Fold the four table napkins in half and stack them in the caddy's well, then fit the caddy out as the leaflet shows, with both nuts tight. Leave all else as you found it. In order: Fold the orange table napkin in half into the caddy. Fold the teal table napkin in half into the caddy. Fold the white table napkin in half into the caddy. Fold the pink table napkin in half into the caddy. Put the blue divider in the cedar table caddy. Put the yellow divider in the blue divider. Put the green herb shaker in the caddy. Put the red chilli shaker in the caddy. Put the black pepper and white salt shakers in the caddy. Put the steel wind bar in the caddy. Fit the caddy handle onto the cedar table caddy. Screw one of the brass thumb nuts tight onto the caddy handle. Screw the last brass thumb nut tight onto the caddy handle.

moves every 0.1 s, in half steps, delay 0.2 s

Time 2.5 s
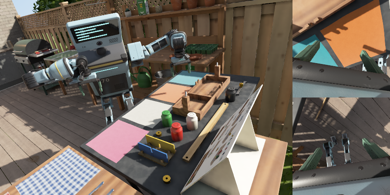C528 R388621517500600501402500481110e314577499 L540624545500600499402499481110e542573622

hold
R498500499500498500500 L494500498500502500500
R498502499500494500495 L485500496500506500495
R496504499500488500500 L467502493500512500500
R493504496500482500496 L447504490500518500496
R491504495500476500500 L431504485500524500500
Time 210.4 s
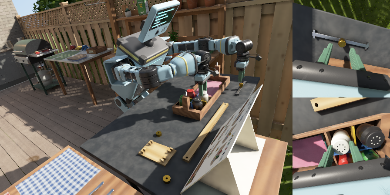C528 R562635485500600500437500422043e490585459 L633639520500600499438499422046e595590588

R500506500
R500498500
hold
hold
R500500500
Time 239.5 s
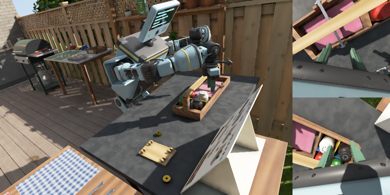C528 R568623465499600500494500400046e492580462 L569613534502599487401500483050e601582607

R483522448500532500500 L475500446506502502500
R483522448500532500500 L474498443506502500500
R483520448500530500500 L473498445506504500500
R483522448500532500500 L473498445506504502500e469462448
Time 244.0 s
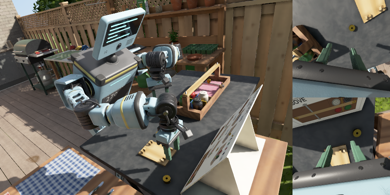C528 R501635372500600500438500422049e426587390 L497613440500600500401500488050e525575509

B499482500
B499485500
B499488500
B500491500
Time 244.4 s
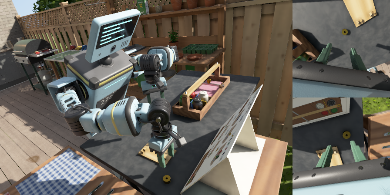C528 R496635365500600500438500422049e421587384 L491613433500600500401500488050e520575503

B500495500
hold
hold
hold
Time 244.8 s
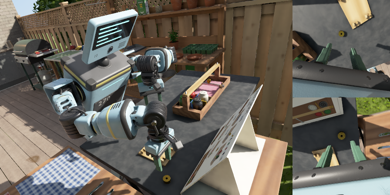C528 R493635363500600500438500422049e419587382 L489613431500600500401500488050e518575501

hold
hold
R500504500 L500508500
R500508500500498500500 L500518500500502500500
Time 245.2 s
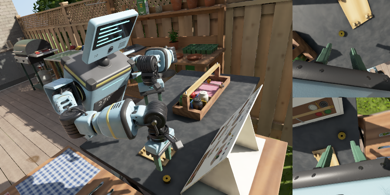C528 R494635363500600500438500422049e419587382 L489613431500600500401500488050e518575501

R500514500 L500536500500506500500
R501520498500496500500 L500552500500508500500
R499528498500496500500 L500568500500510500500
R499532498500494500500 L500574500500512500500
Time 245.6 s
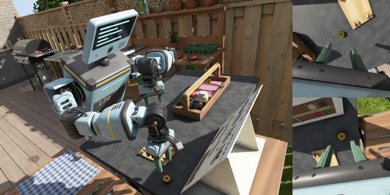C528 R494637363499600500439500421049e419588382 L489618431500600500400500491050e519579501

R498532499500494500500 L499578502500512500500
R501530498500494500500 L498576501500512500500
R501530498 L500572500500512500500
R501532498498496499500 L500568500500510500500
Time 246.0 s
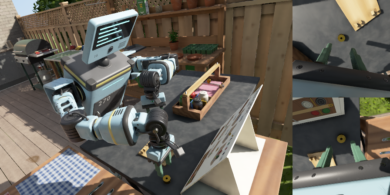C528 R493643363499600500442500419049e419591381 L489632431500600500400500498050e521586501

R498534499 L499560502500506500500
R498534499501498498500 L499550502500504500500
R500528500 L500538500e501514496
R500526500 L500530500
